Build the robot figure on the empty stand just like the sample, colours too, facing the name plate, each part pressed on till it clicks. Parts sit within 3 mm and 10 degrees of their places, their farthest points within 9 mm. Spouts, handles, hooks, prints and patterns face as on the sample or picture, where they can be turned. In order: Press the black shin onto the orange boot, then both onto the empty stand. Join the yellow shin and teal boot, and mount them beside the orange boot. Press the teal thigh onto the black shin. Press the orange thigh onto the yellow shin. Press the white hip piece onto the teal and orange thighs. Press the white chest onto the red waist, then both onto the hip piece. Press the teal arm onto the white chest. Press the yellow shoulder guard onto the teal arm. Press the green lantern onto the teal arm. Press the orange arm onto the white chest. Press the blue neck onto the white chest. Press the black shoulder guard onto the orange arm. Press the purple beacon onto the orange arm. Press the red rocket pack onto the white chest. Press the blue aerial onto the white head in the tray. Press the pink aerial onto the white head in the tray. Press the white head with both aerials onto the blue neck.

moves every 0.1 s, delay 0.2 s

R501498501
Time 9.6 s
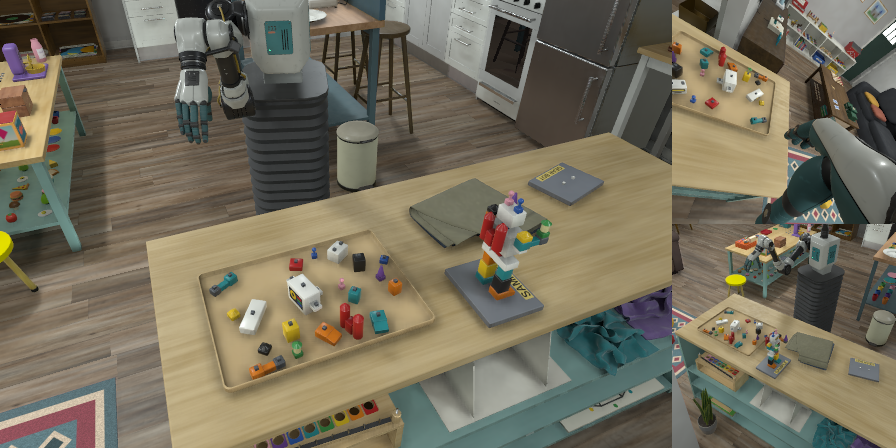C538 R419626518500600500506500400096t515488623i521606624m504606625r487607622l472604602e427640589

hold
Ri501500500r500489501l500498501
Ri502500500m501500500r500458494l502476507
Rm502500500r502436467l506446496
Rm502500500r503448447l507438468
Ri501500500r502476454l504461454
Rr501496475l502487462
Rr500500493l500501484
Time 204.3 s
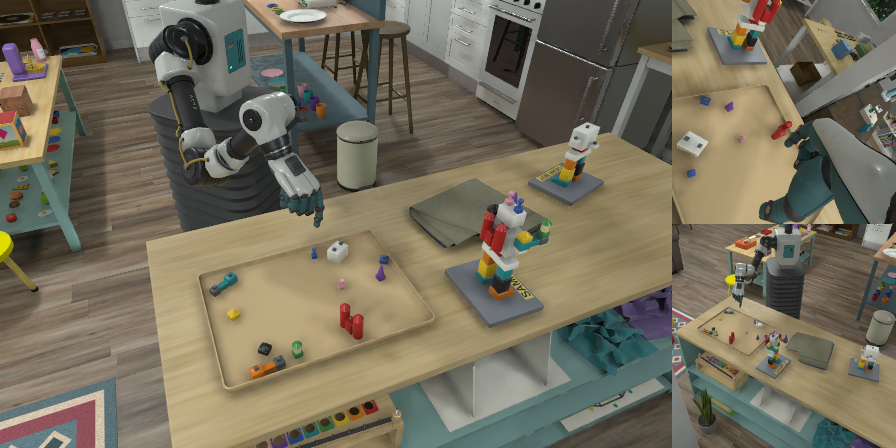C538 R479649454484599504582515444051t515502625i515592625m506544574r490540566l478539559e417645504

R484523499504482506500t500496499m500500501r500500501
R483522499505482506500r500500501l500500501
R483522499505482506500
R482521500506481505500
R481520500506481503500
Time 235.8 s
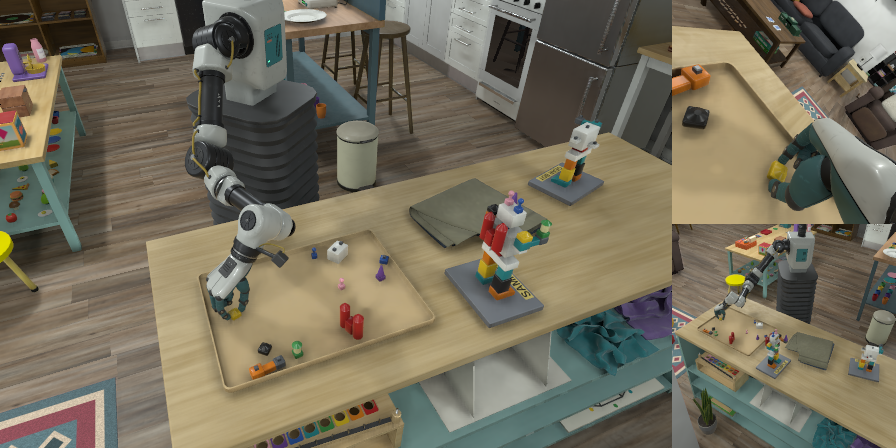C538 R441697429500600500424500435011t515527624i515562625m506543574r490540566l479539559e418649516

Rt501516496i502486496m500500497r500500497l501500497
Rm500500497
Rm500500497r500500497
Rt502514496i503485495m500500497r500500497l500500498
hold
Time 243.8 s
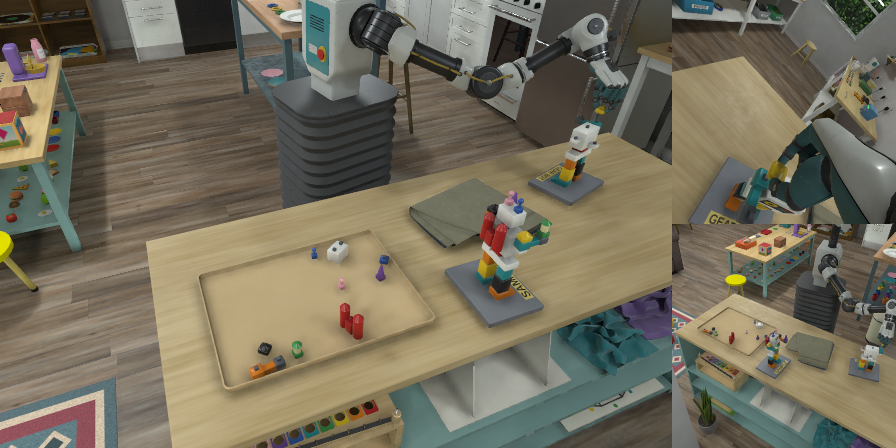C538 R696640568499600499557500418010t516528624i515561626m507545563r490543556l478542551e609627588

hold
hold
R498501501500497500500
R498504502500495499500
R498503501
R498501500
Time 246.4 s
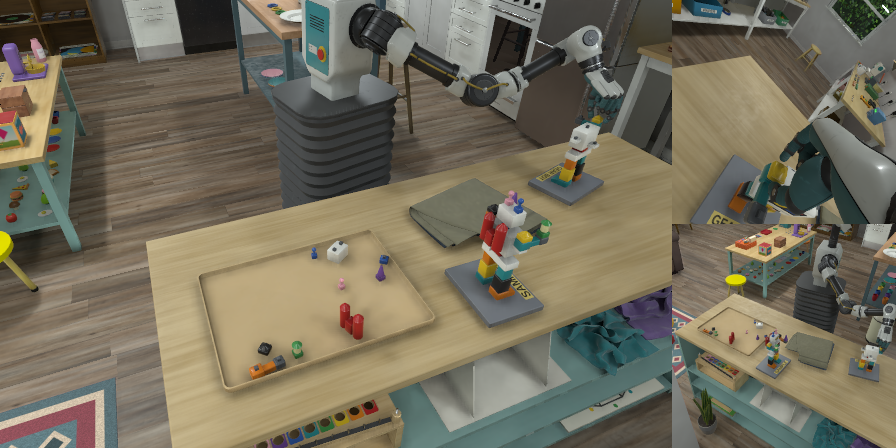C538 R695646568500600499560499420017t515524624i515569626m507544568r490541559l478540554e607631586

R498495500m500499504r500500502l501499504
R498492500r500500502
R497491501r500500502
R497493502m499501502r500500502l500500501
Rr500500502
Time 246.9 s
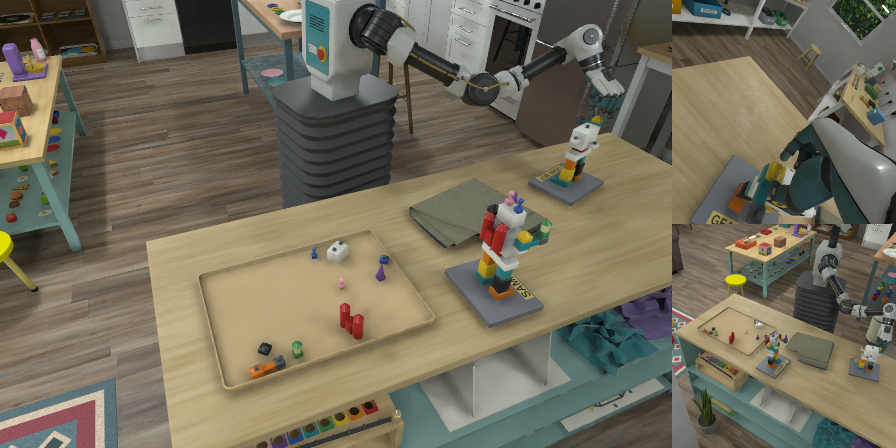C538 R695644568500600499560499420016t515525624i515569626m507543573r490541563l479539559e607630586

R498497501r500500502
Ri500500499
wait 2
Rt500504500i500496500
hold
Rt500504500
Rt500504500i500496500
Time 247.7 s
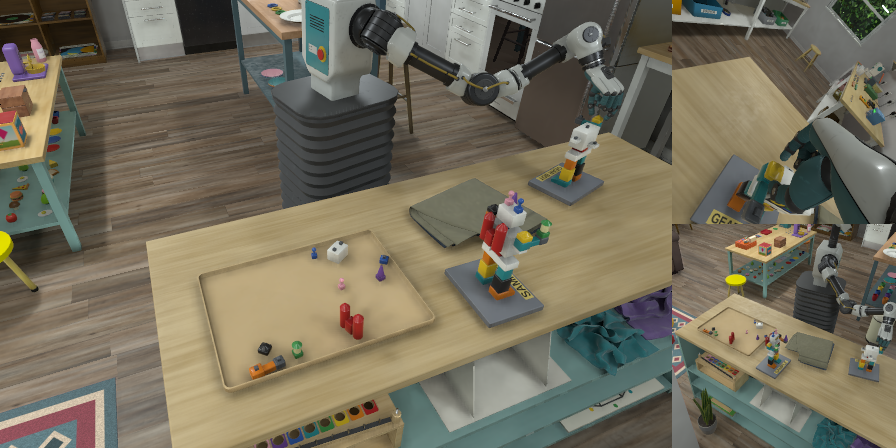C538 R695643569500600499560499420014t515526624i515568625m506543574r490541566l479539559e607630586

Ri501496500
Rt500503500i501495500
Rt500503499i500496499
R498498500t501515495i502485495m500500498r500500498l500500498
R498502500t500505498i500494498m501500500r500499500l501500500
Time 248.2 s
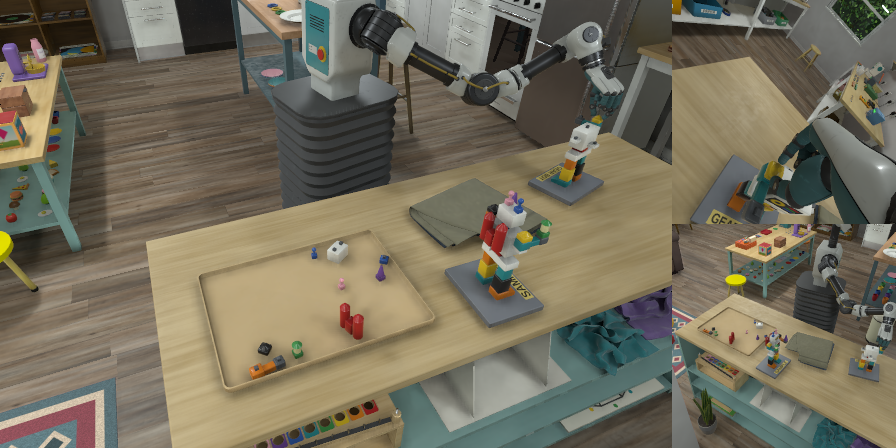C538 R695643569500600499560499420006t515531624i516562625m506543574r490541566l479539559e607630586

R498507500t501509497i502491497m500500498r500500498l500501499
R497511501t500501500i500499500m500500498l500501499
R497514501
R498515500
R498516500
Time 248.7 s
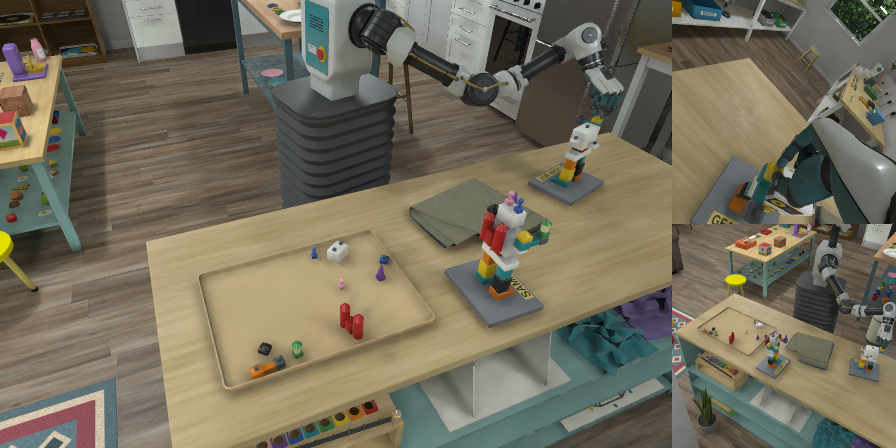C538 R695644569502600499560498420000t516536622i517556624m506543572r490540564l478540558e606631586

R498516500
hold
hold
R497511500
R497506500
R498502500
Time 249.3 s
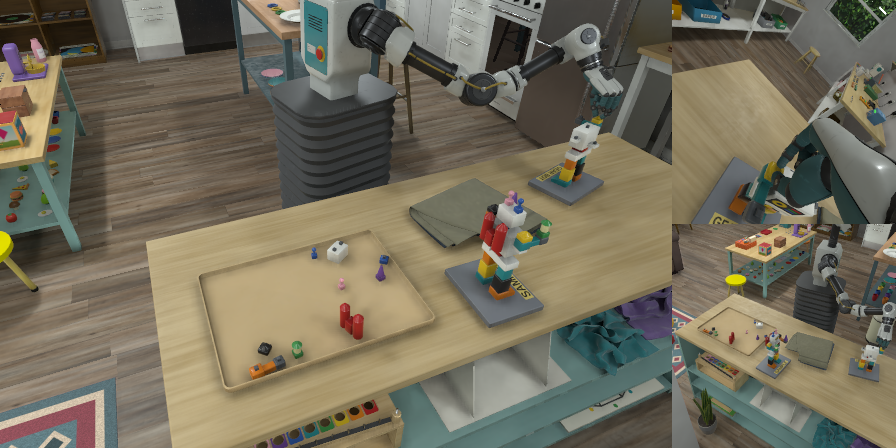C538 R695644569502600499560498420000t516536622i517556624m506543571r490541563l478540557e607631585

R498500501
R497499502r500500499
R496498502
R497498501t500503500i500498500m500500499l501500499
hold
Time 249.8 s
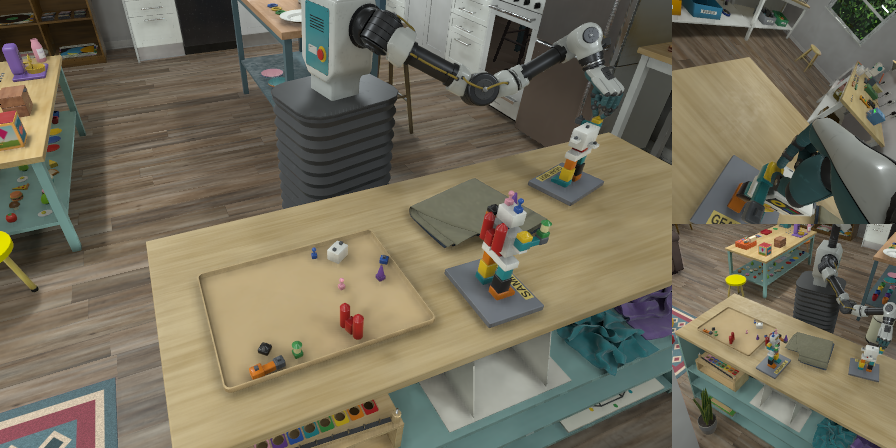C538 R695644569500600499560499420000t516536623i516557624m506543571r490541563l478540557e607630586

R498499500i501497499
Rt500504499i501496499
hold
Rt500502500i500498500
Rt500499500i499500500
Rt500497500i499502500
Rt500495500i500504500
Rt500493500i500508500m500500501r500500501l500500501
Rt499493501i499510501m500500502r500500502l500500502
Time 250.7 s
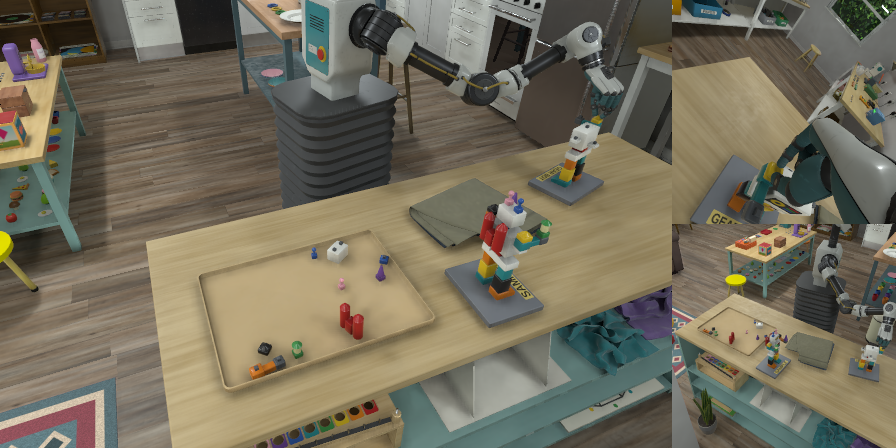C538 R695643569500600499560499420002t516534623i516558624m506543570r490540562l479540557e607630586

Ri499508501
Ri499504501m500500502r500500502
Ri500501500m500500502r500500502l500499501
hold
R498493501i500499500
R498485501
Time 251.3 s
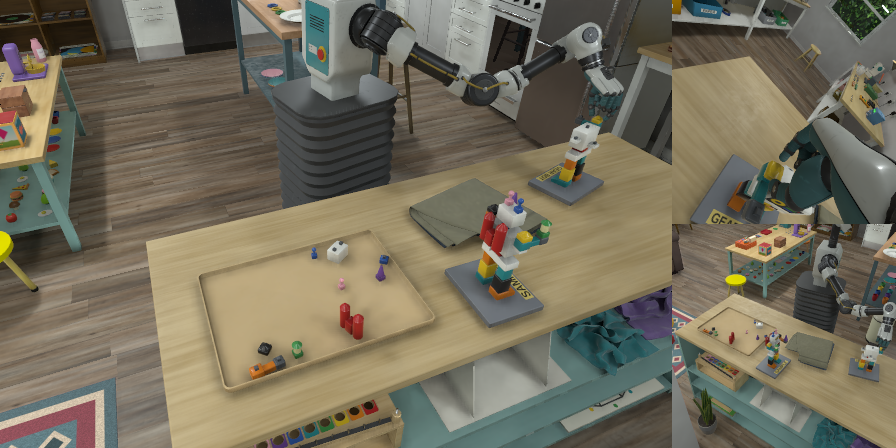C538 R695644569500600499560499420014t515527624i516568625m506543574r490540566l479539559e607631586

R493480496501498498500
R484481487502494496500
R475485486502489495500
R467489494501485496500
R465494507500483499500
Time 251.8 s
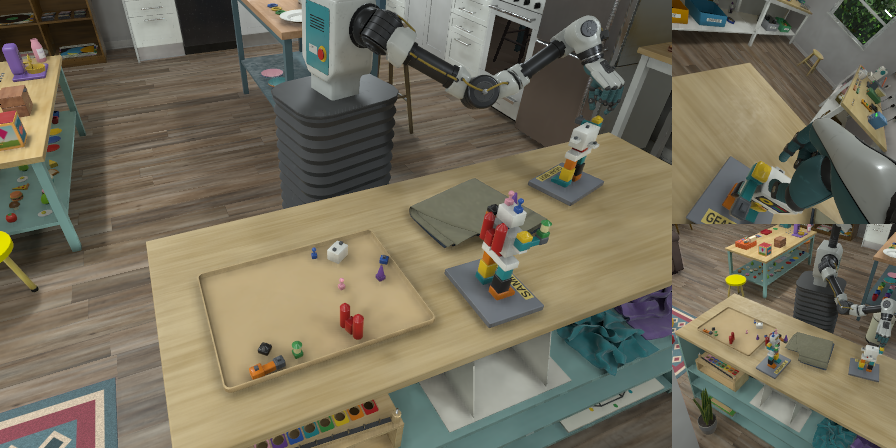C538 R690637565504600501566498425014t515527624i516567626m506543574r490540566l479539559e603632575

R466498516499483502500
R471501519498485504500
R475502518498487505500
R483502512499491504500
R491500506
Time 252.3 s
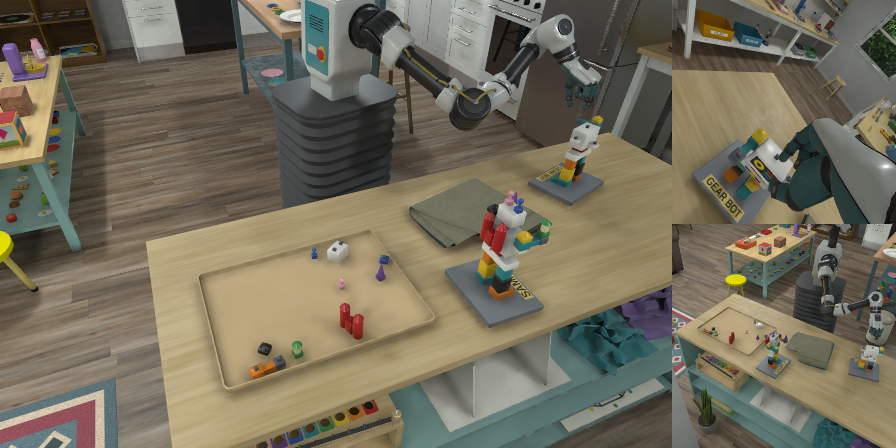C538 R674637572501600499585498447014t515527624i516567626m506543574r490540566l479539559e592631553

hold
R499498501500500500500
hold
B499500499
B494500492
R499498500 B485500478
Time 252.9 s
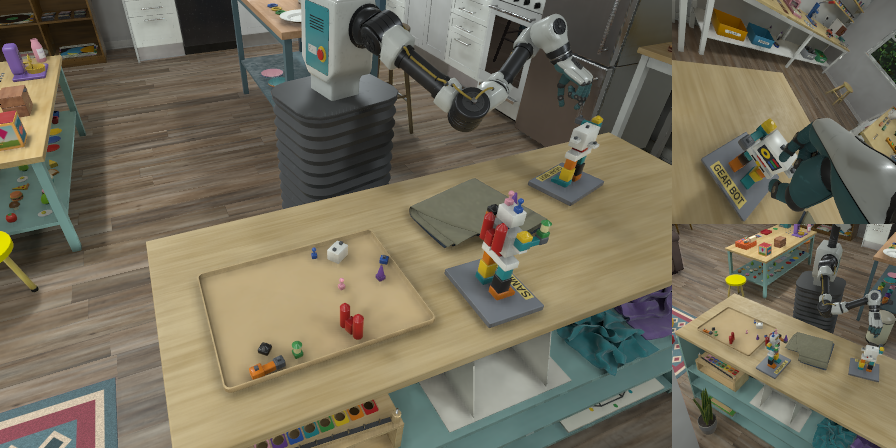C538 R673637572500600499586499448014t515527624i516567626m506543574r490540566l479539559e591630550

B475500462
B466501448
B459501438
B455502432
B454502431
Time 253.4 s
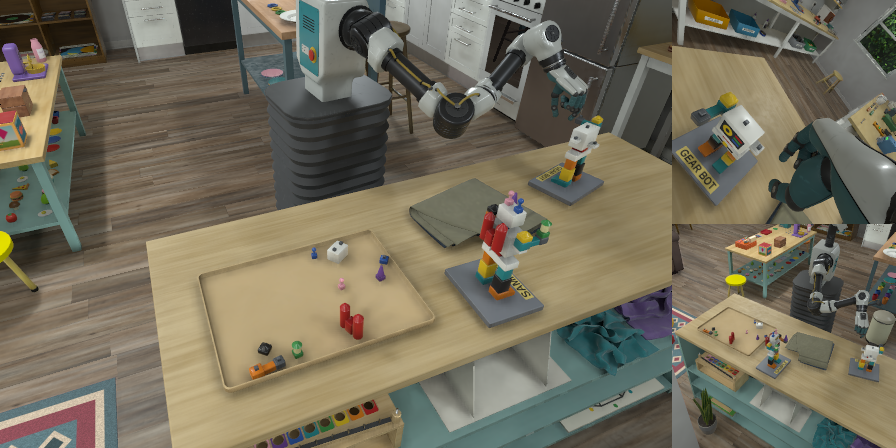C538 R653637545500600499578499438014t515527624i516567626m506543574r490540566l479539559e564629530

B456502433
B460501439
B466501448
B474501461
B485500476
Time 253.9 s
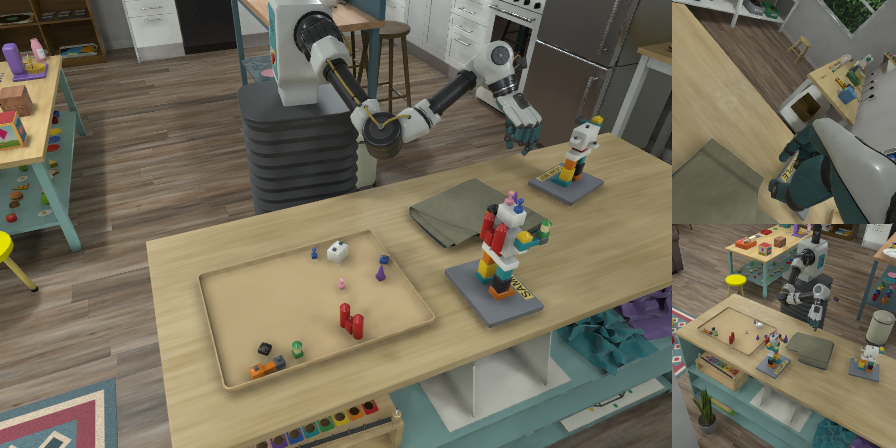C538 R605637501500600499561499421014t515527624i516567626m506543574r490540566l479539559e518630510

B494499490
B494497489
B486493476
B476489459
B467486446
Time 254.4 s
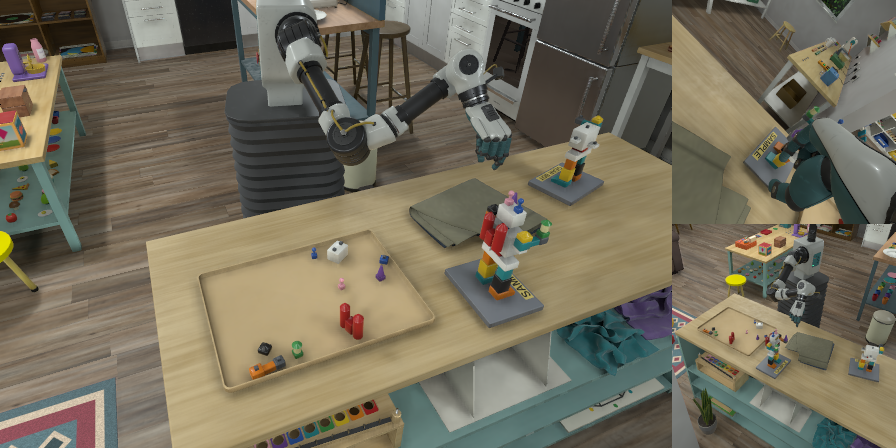C538 R590638490499600499554499416014t515527624i516567626m506543574r490540566l479539559e503630504

B460483436
B457482432
B457482431
B460483434
B465485440
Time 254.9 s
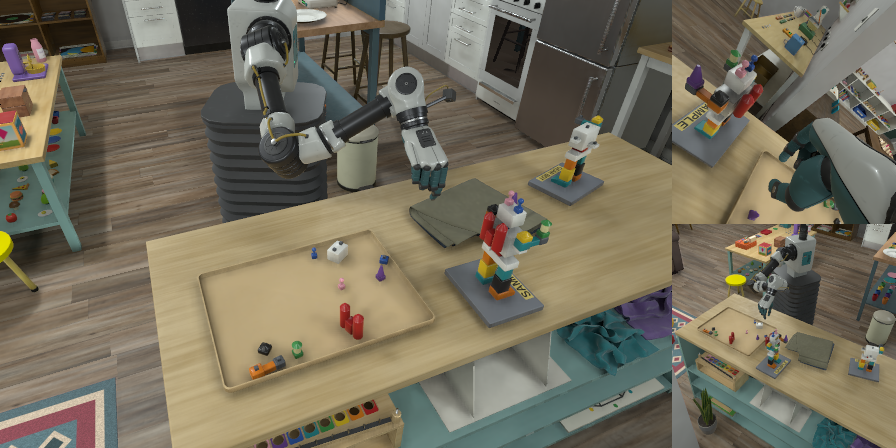C538 R537637455500600499534499406014t515527624i516567626m506543574r490540566l479539559e454630488

B470487449
B478491463
B488495480
hold
hold
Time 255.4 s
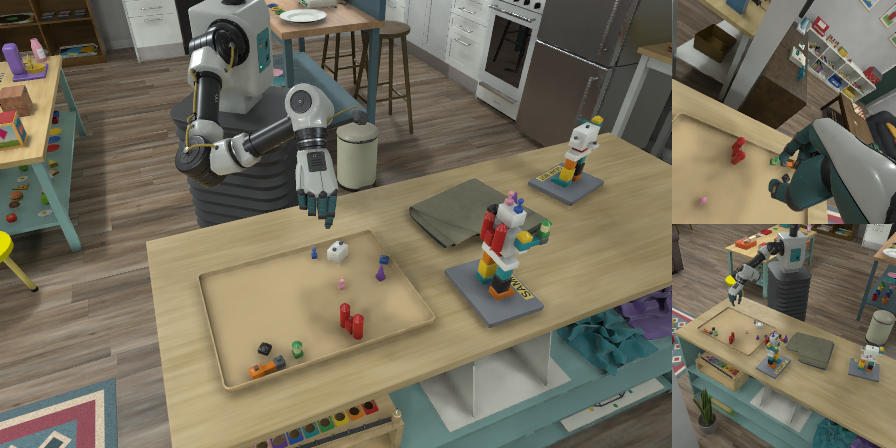C538 R489637437500600499516499401014t515527624i516567626m506543574r490540566l479539559e421630485

hold
hold
hold
hold
hold
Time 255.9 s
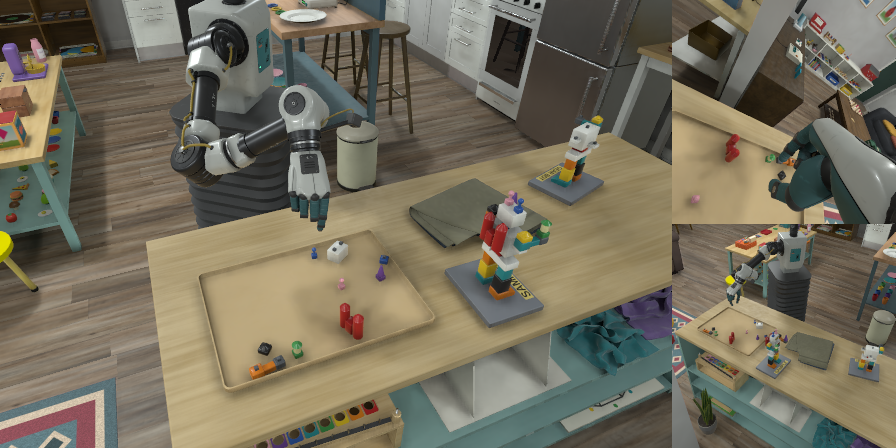C538 R491637437499600499515499401014t515527624i516567626m506543574r490540566l479539559e421630485

hold
hold
hold
hold
R501508493501497500500t500496500i499504500
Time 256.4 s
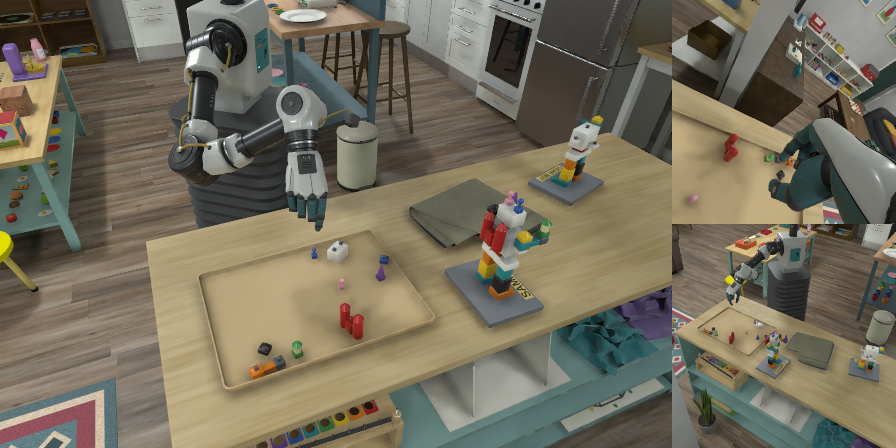C538 R490637437499600499515499401014t515527624i516567626m506543574r490540566l479539559e421630485

R503518484502494501500
R503527477503492501500t500496500
R503533472503490501500
R499537468502489500500
R495541467502489499500
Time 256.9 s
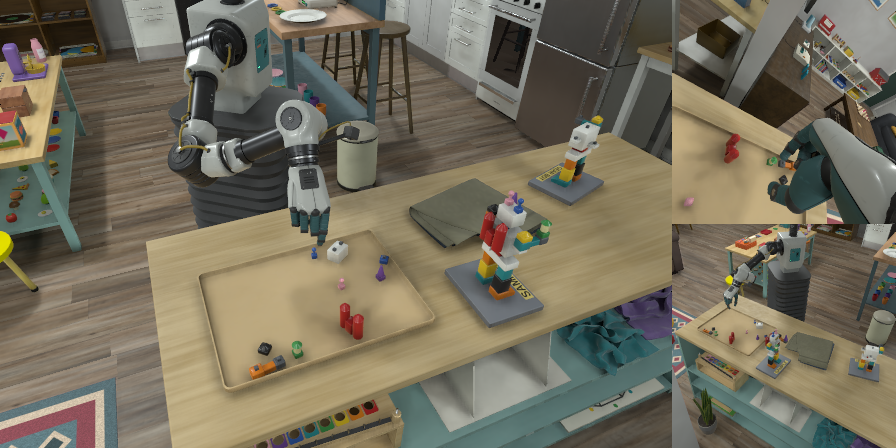C538 R491646429498600502524503403019t515523624i515571626m506543574r490540566l479539559e420631485

R490542466500490499500
R487541466499491498500
R483541467498493498500
R479540469497494498500
R479537475496495499500
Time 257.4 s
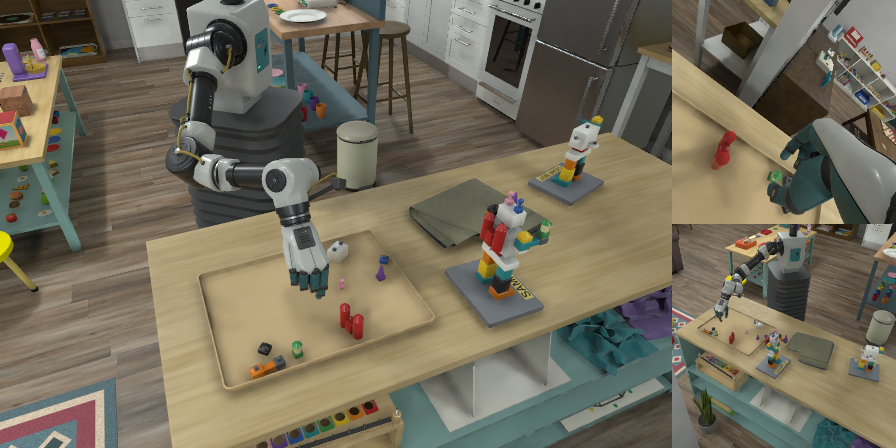C538 R487667412498600504540505409020t515522624i515571626m506543574r490540566l479539559e418632486

R482533481496496499500
R489526491
R495519498
R499509501
hold
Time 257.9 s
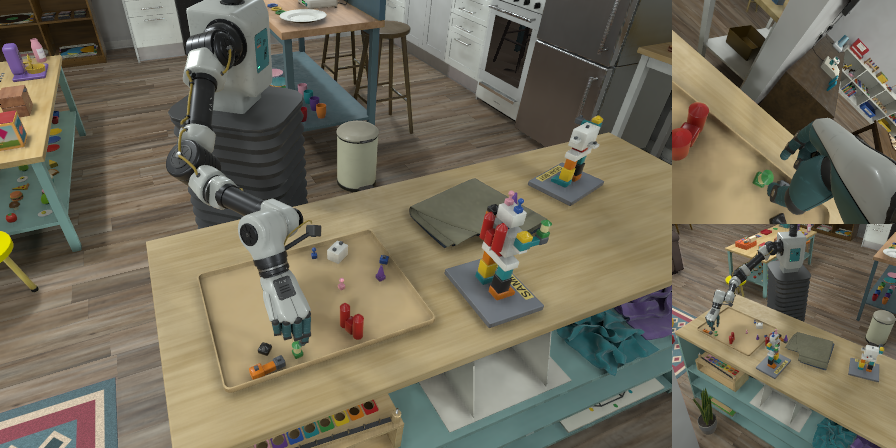C538 R479684402500600500547500411020t515522624i515571626m506543574r490540566l479539559e418635488

hold
hold
R499503502
R499508503
R499514503
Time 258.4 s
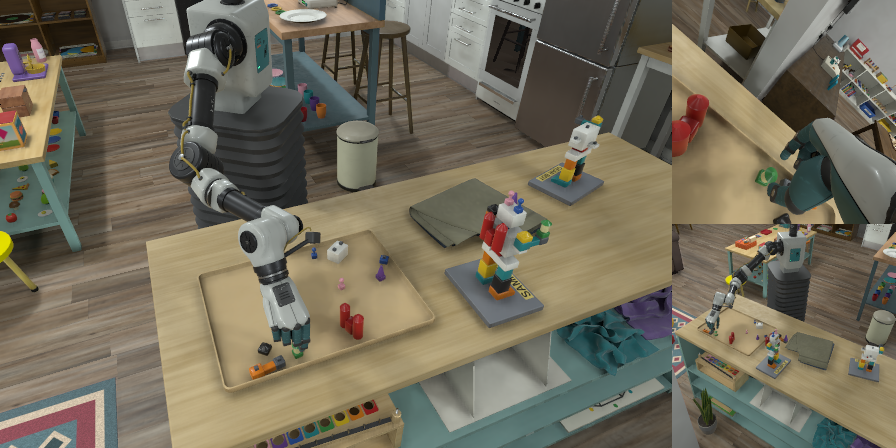C538 R479687402500600500546500411020t515522624i515571626m506543574r490540566l479539559e419636488

R499516503
R500515503
R499510502
R499504502
hold
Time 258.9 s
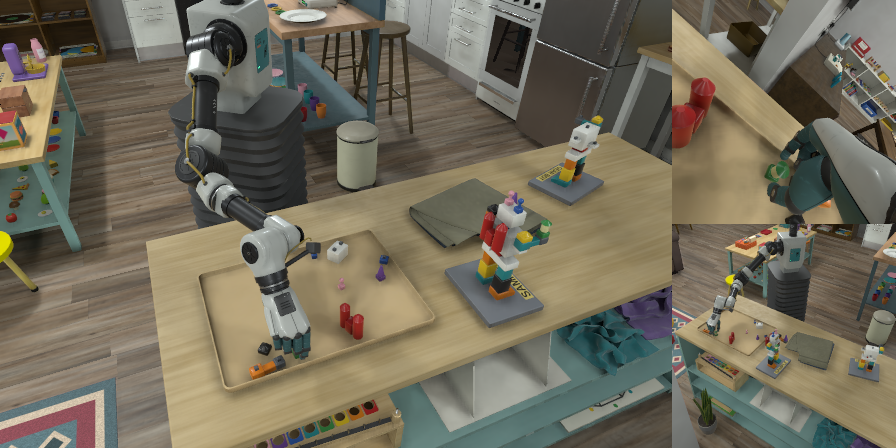C538 R479695402500600500546500411020t515522624i515571626m506543574r490540566l479539559e421639491

hold
R500498501500499500500
hold
hold
hold
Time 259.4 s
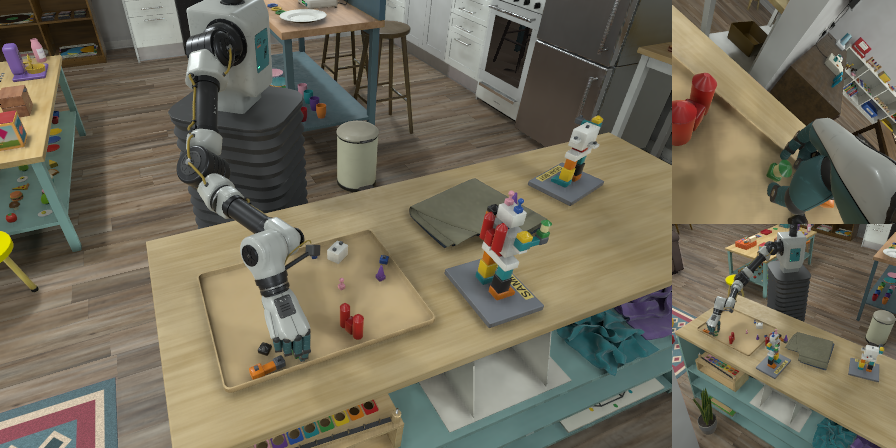C538 R479695402500600500547500412020t515522624i515571626m506543574r490540566l479539559e422640491

Rt500506500i500494500
hold
Rt500506500i500493500
Rt500505500i501493500
Rt500504500i501493500
Rt500504500i501493500
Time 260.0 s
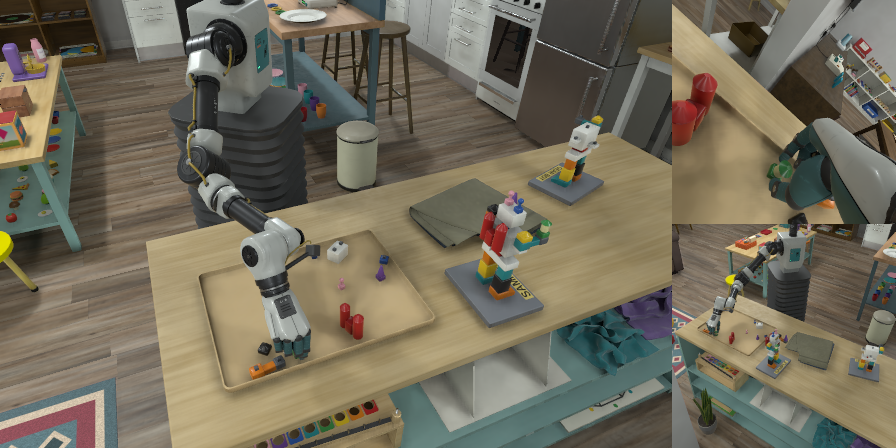C538 R479695402500600500547500412010t515529624i515564626m506543574r490540566l479539559e422640491

Rt500505500i501493500
Rt500502499i500496499
R499498502t501507498i501492497m500500499r500500499l500500499
Rt502512496i502488495m500500497r500500497l501500497
Rt501515496i502487495
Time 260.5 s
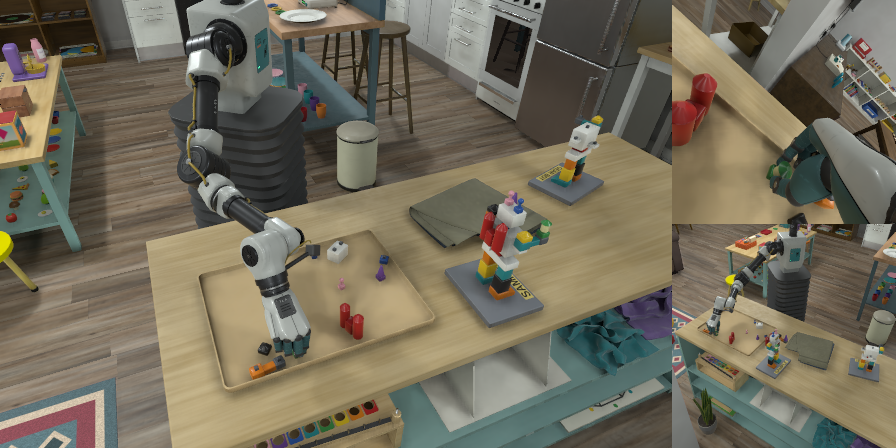C538 R479695402500600500547500412005t515531625i516558626m506543574r490540566l479539559e422640491

Rt501515495i502487495m500500497r500500497
Rm500500497r500500497l501501497
Rm500500497
Rt502514496i502486495m500500497r500500497
Rm500500497r499500497l500500498
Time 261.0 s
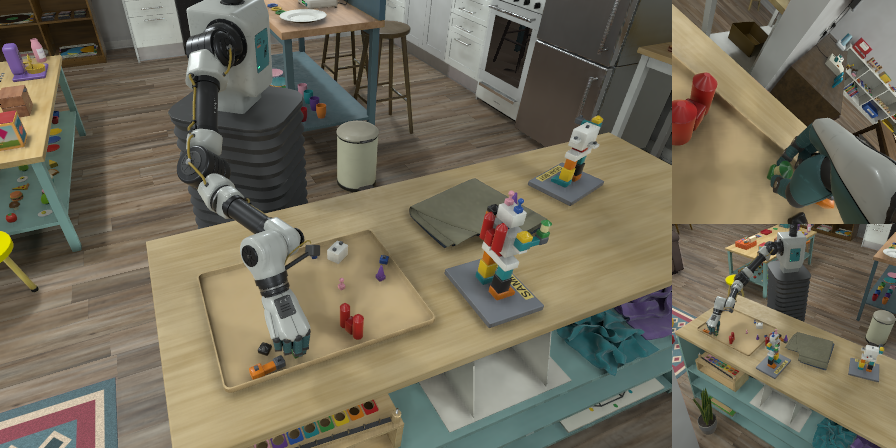C538 R479695402500600500547500412003t515532624i516558626m506544569r491540561l480540555e422640491

hold
Rm500500497r500501497l500500498
hold
R499496502
R499489502m500501498r499501499l500501499
R499481501
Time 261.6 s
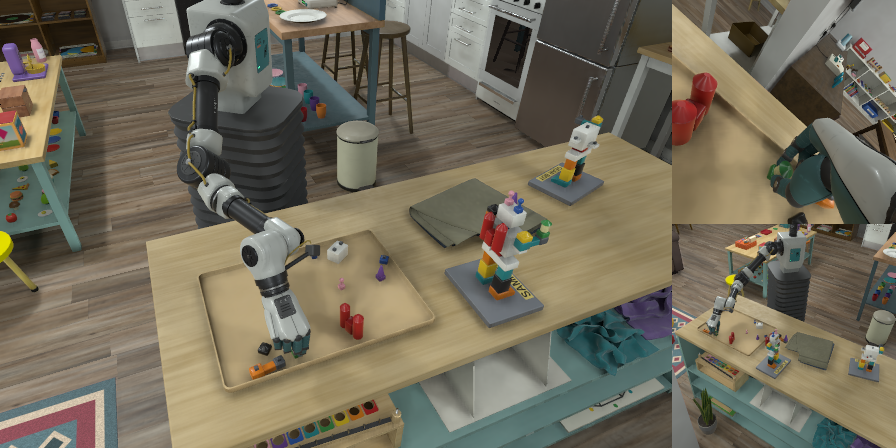C538 R479695402500600500547500412003t515532624i516558626m507544565r491541557l479540552e422639491

R501470502499501500500
R505461503m500500499r500502499l500501500
R513454506500503502500
R521451509500506503500
R525450512500508503500
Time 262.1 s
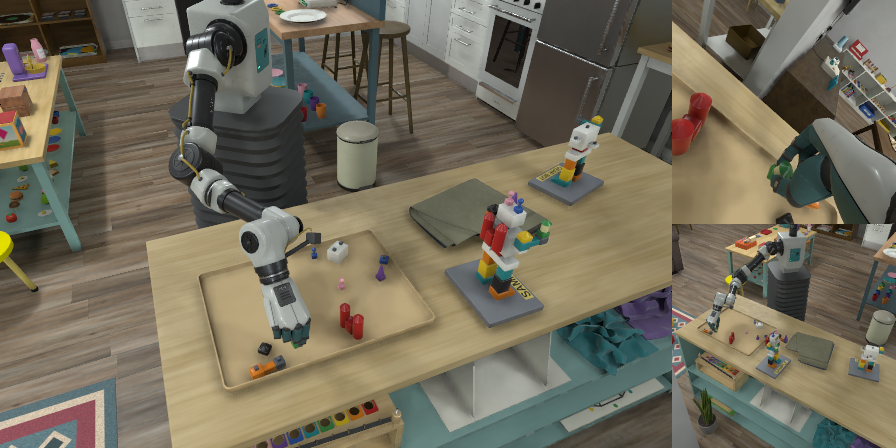C538 R480683402500600499546499411004t515532624i516558626m507545563r490542556l478541551e419635488

R523450513499509503500
R519448513499510503500
R516447514499511502500
R513447515499511501500
R511446516499511500500
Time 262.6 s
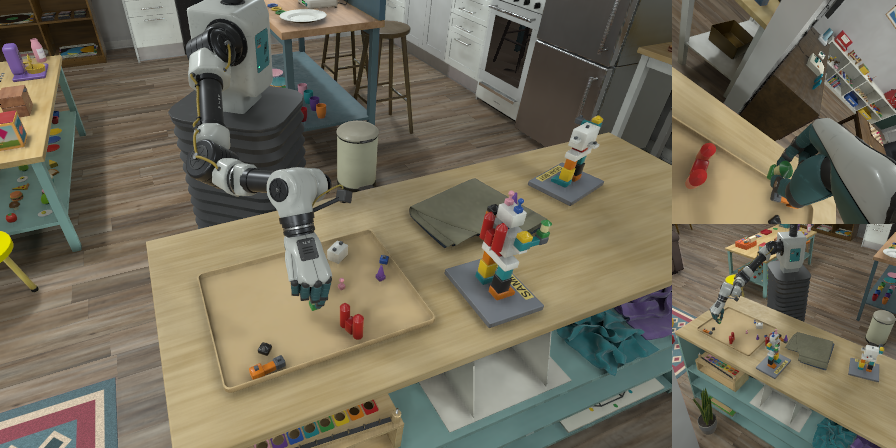C538 R491658408494600499532501405004t515532624i516558626m507545563r490543556l478542551e434633488

R508446517500512500500
R505447519500513499500
R503452520500512499500
R500456519500510498500
R499461517501509498500
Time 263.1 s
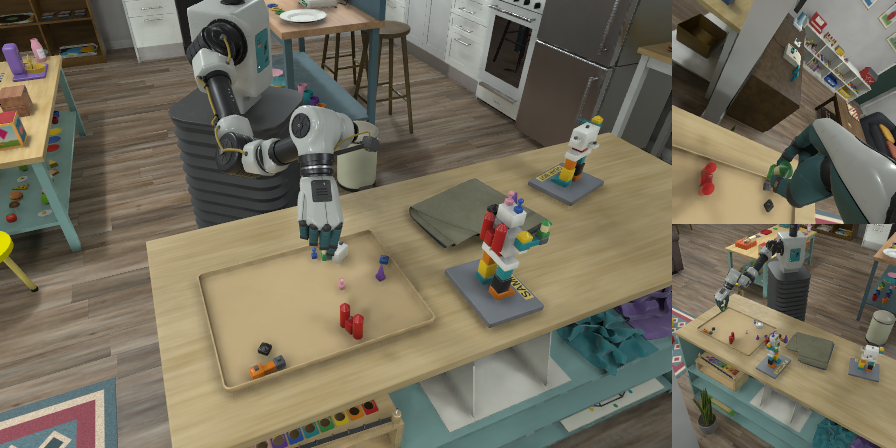C538 R496632416495600499511499401004t515532624i516558626m507545563r490543556l478542551e450627490

R499466515501508499500
R499478511501506499500
hold
R499498502
hold
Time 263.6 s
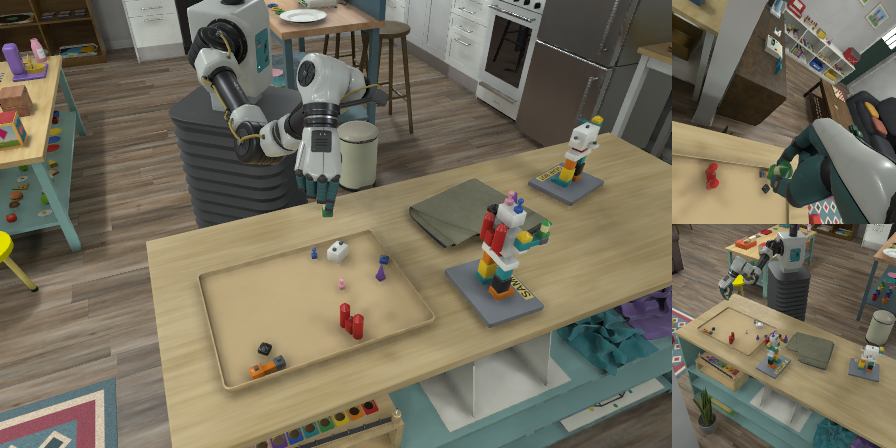C538 R496617422498600500498500400004t515532624i516558626m507545563r490543556l478542551e457622491

hold
B501501502
B505502510
B511505520
B517508531
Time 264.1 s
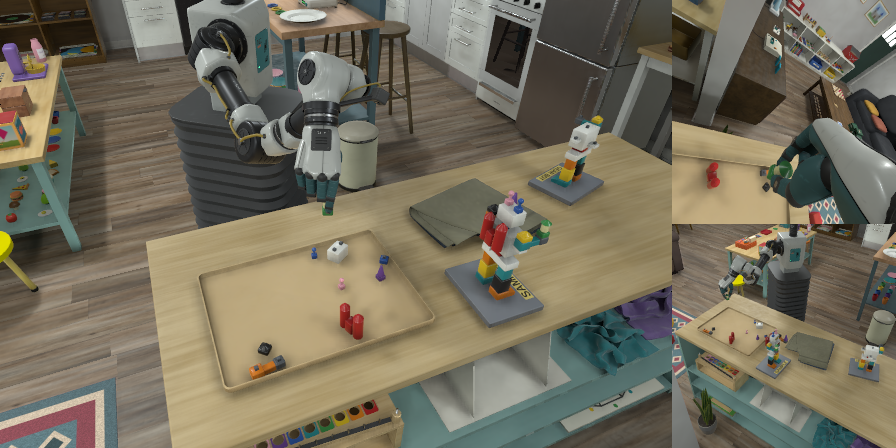C538 R497617423498600501498501400004t515532624i516558626m507545563r490543556l478542551e460622491

B523511541
R504499502499500501500 B528514551
B531516558
B534518564
B538520570
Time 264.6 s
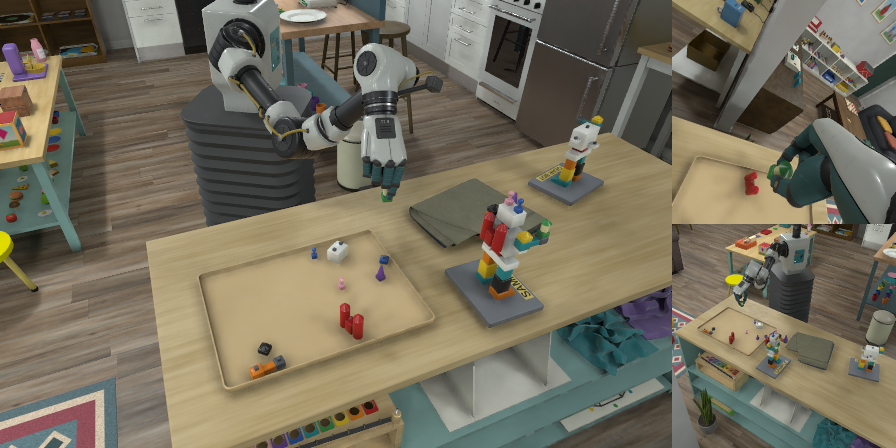C538 R536617437498600500513500401004t515532624i516558626m507545563r490543556l478542551e492622501

B540521576
B541521578
B542522579
B542523578
B541522578
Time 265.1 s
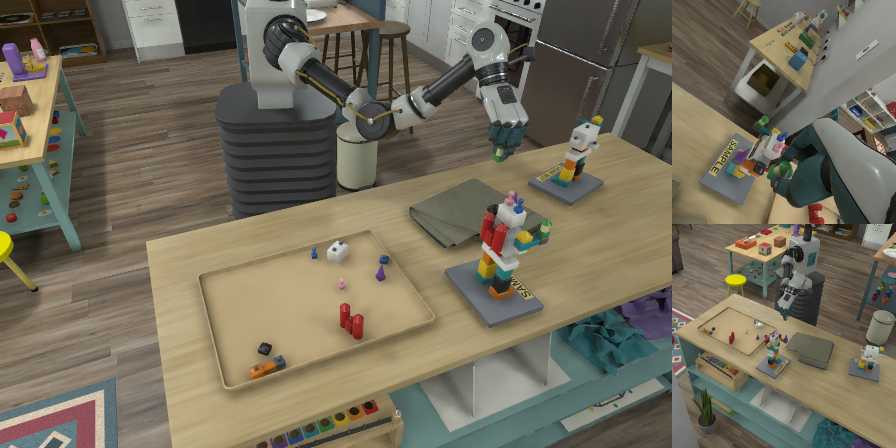C538 R602617479497600499540500408004t515532624i516558626m507545563r490543556l478542551e542622529

B539521574
B537519569
B534518563
B530515556
B526513549
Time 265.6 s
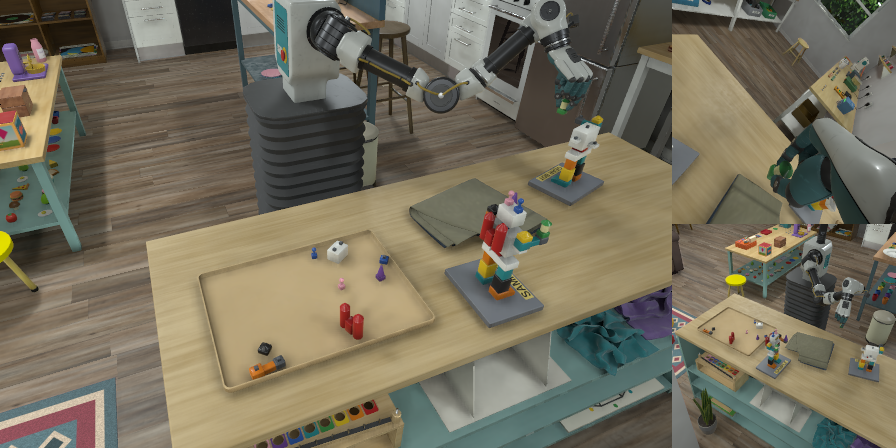C538 R657617543498600498566500424004t515532624i516558626m507545563r490543556l478542551e581622567

B521510539
B515508528
B509505518
B504502509
hold
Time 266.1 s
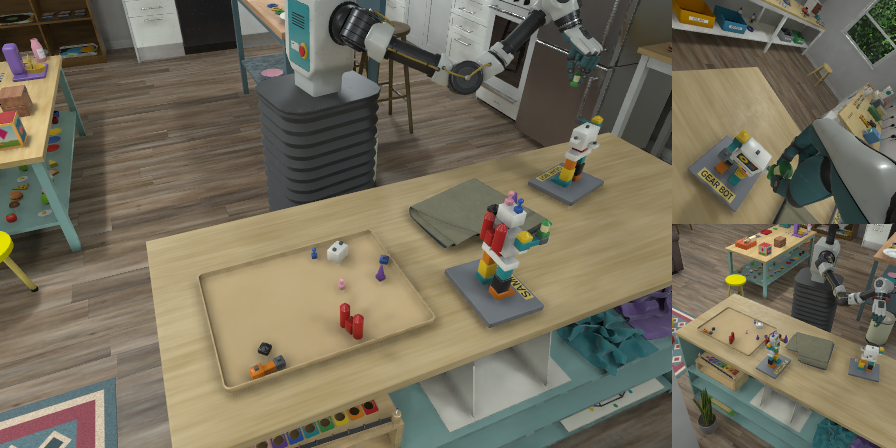C538 R674617577498600498575500434004t515532624i516558626m507545563r490543556l478542551e596622590

hold
hold
hold
R504503502500503499500
R510508500501505499500
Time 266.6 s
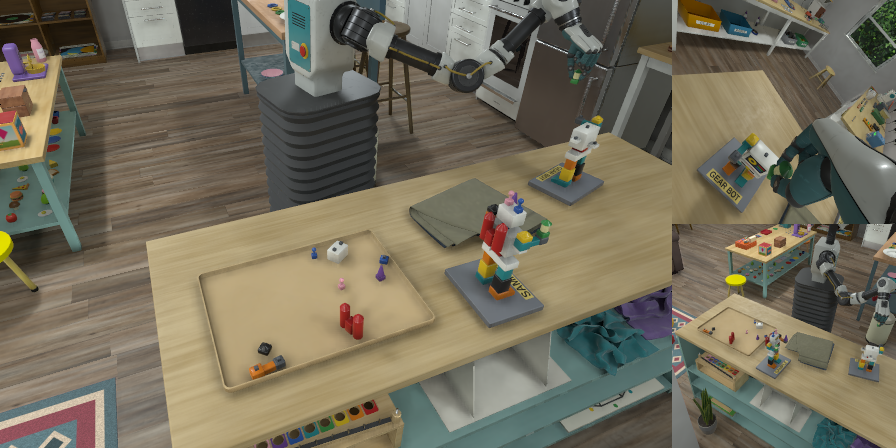C538 R674617577498600498575500434004t515532624i516558626m507545563r490543556l478542551e596622591

R517514499501508499500
R521519500501510498500
R523526503500511498500
R523530505499510498500
R516530505498508498500
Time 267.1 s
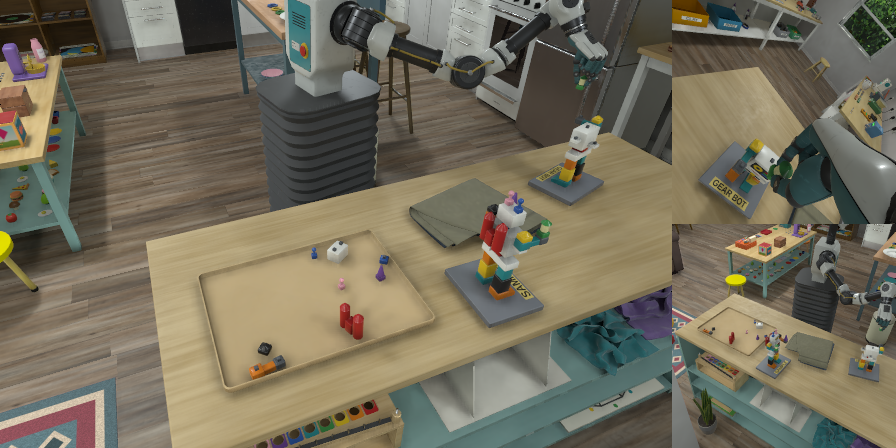C538 R683626577500600500565500424004t515532624i516558626m507545563r490543556l478542551e598619598

R509527504
R502521502499502499500
R499515500t503514496
R498507500
hold
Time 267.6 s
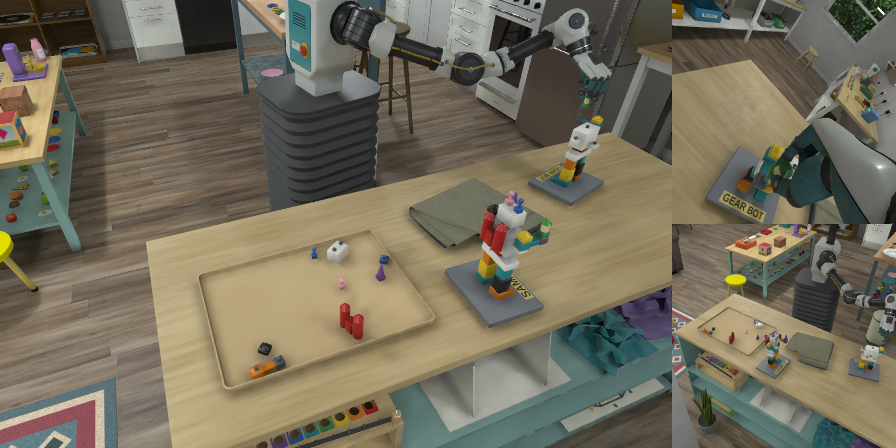C538 R689638578501600498559497420004t515532624i516558626m507545563r490543556l478542551e598621602

hold
hold
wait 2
R497497500
hold
hold
